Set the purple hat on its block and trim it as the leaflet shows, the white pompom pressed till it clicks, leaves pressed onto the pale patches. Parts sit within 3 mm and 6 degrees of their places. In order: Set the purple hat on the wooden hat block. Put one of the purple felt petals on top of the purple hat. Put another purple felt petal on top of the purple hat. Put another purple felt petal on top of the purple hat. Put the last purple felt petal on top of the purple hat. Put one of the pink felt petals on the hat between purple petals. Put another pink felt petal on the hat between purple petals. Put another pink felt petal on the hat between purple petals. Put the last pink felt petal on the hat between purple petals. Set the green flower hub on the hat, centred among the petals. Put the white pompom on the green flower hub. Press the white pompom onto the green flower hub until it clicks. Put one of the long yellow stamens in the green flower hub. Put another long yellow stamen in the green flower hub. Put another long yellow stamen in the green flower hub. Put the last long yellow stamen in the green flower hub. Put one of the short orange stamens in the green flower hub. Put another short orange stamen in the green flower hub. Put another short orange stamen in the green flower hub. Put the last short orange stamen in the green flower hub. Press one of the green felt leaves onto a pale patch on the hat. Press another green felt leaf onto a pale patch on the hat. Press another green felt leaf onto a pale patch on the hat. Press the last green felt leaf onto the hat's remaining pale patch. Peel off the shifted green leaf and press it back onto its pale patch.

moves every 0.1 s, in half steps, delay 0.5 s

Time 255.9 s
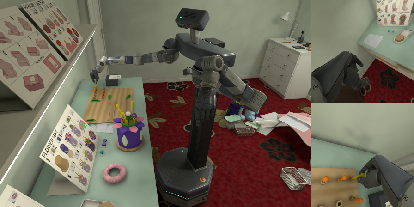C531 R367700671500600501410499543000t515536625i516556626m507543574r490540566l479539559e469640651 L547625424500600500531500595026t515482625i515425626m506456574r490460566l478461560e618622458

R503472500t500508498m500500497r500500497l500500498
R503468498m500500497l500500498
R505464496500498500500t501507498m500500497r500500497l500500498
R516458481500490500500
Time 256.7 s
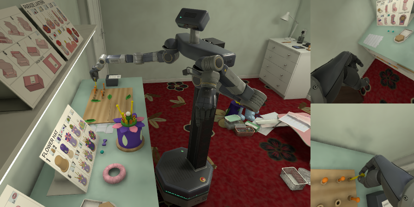C531 R367695671500600501409499542000t514538624i516554625m507544568r491540561l479540555e470638653 L547625424500600500531500595026t515482625i515425626m506456574r490460566l478461560e618622458

R569440402502462496500e530492530
R569442402502464496500e523484525
R569446402502464496500e511484515
R570448399502462496500e503484508
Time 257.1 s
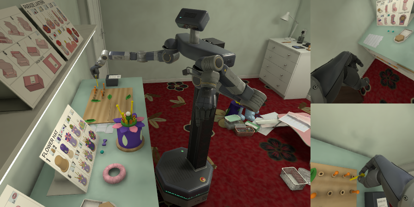C531 R377681658500600503403500525000t515538624i516554625m507544565r490541558l479541552e479638665 L547625425500600500531500595026t515482625i515425626m506456574r490460566l478461560e618622458

R570446399502462496500e497482502
R570448399503464498500e490480497
R571450398503464498500e485476493
R571450398503462498500e478474487
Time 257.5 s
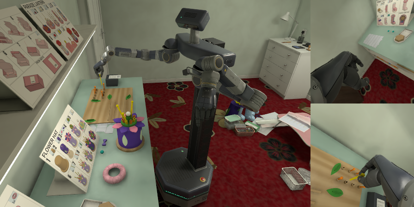C531 R390670639501600506400501501000t515538624i516554625m507545564r490541558l479541552e484637670 L547625424500600500531500595026t515482625i515425626m506456574r490460566l478461560e618621458

R571452398503462498500e471472481
R570454396503464498500e464470472
R570454396503464498500e460470462
R570456396503464500500e458464456
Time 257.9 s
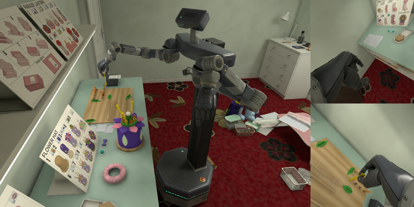C531 R407657614500600510405503470000t515538624i516554625m507545564r490542558l479541552e484631671 L547625424500600500531500595026t515482625i515425626m506456574r490460566l478461560e618621458

R571458398503464500500e456464450
R573458400504462499500e452468441
R571460398503464500500e455466432
R570464396503464500500e458462426
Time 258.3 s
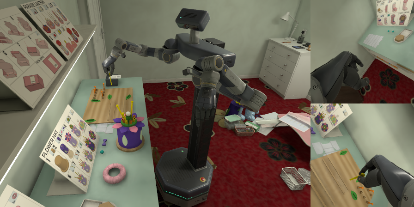C531 R423647591497599513417505444000t515538624i516554625m507545564r490542558l479541552e477625665 L547625424500600500531500595026t515482625i515425626m506456574r490460566l478461560e618621458

R570464396503464500500e461462417
R570466396501464502500e467466410
R570468396502464503500e473466406
R570472396502464503500e480468395
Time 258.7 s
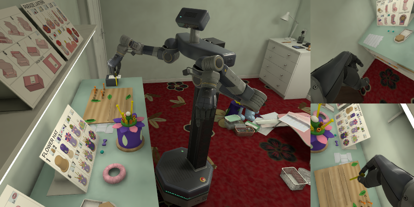C531 R439638568493599514436506424000t515538624i516554625m507545564r490542558l479541552e467617652 L547625424500600500531500595026t515482625i515425626m506456574r490460566l478461560e618622458

R570476396501464502500e487476395
R569482395501464502500e496478394
R569488395502464503500e505480392
R568498393501464504500e512490392
